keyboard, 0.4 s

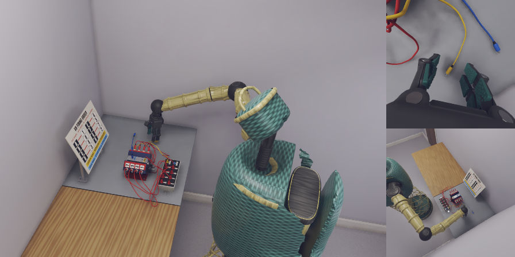R -135 1460 1635, -11 99 0, -46 -5 88, 58. Base. Camera 1534, 5 65 76, 100 -8 0

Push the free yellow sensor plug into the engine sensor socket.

> a3 f31 w6 k1 l5 z3
